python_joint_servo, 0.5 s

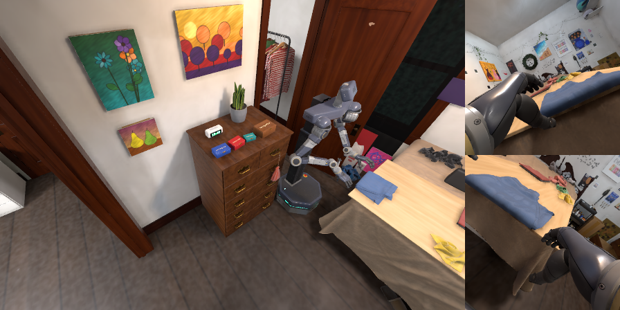R joints 94 34 -136 112 -2 -43 47, 392 -87 41, 14 20 -97, 96 22 18, 80, tips 15 -1 124, 21 94 125, 4 95 125, -13 95 122, -28 95 107. L joints -55 -40 25 93 47 38 -16, 420 207 70, 80 -19 -58, -59 -3 -81, 80, tips 15 1 124, 21 -94 125, 3 -94 125, -13 -95 122, -28 -95 107. Torso joints 603. Base. Camera 694 -1477 1380, -59 41 -69, 57 82 0
right.servo_j([1.639, 0.595, -2.375, 1.954, -0.039, -0.757, 0.818])
right.gripper.move(0.080)
right.move_thumb(0.015, -0.001, 0.124)
right.move_index(0.021, 0.094, 0.125)
right.move_middle(0.004, 0.095, 0.125)
right.move_ring(-0.013, 0.095, 0.122)
right.move_little(-0.028, 0.095, 0.107)
left.servo_j([-0.962, -0.699, 0.437, 1.624, 0.829, 0.662, -0.279])
left.gripper.move(0.080)
left.move_thumb(0.015, 0.001, 0.124)
left.move_index(0.021, -0.094, 0.125)
left.move_middle(0.003, -0.094, 0.125)
left.move_ring(-0.013, -0.095, 0.122)
left.move_little(-0.028, -0.095, 0.107)
torso.move(0.603)
base.move(0.000, 0.000, 0.000)

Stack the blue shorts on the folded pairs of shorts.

right.servo_j([1.397, 0.612, -2.563, 1.817, -0.944, -0.818, 1.715])
right.move_thumb(0.015, 0.000, 0.124)
right.move_index(0.021, 0.095, 0.125)
right.move_little(-0.027, 0.096, 0.107)
left.servo_j([-0.983, -0.643, 0.426, 1.527, 0.791, 0.763, -0.269])
left.move_thumb(0.015, 0.001, 0.125)
left.move_index(0.021, -0.095, 0.125)
left.move_middle(0.004, -0.094, 0.125)
left.move_ring(-0.012, -0.095, 0.122)
